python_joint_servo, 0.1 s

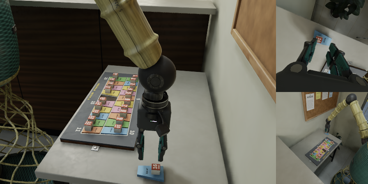R joints 141 32 -22 102 -16 -32 86, 618 -618 80, -2 1 -100, -95 32 2, 40. Torso joints 663. Base. Camera 457 -1090 541, 22 84 -49, 97 -24 1
arm.servo_j([2.459, 0.551, -0.377, 1.787, -0.288, -0.551, 1.499])
arm.gripper.move(0.040)
torso.move(0.663)
base.move(0.000, 0.000, 0.000)

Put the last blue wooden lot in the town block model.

arm.servo_j([2.445, 0.567, -0.374, 1.741, -0.287, -0.573, 1.480])
